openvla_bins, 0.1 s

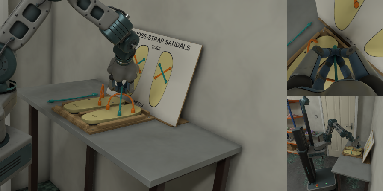R -78 -29 1364, -7 58 81, 59 68 -43, 4, tips 0 -12 157, 12 0 158, 0 11 157, -11 0 156. Base. Camera 490, 10 -95 -30

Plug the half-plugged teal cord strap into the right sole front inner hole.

127 129 126 110 128 130 0 128 127 128 130 128 129 128 130 129 127 128 129 128 128 128
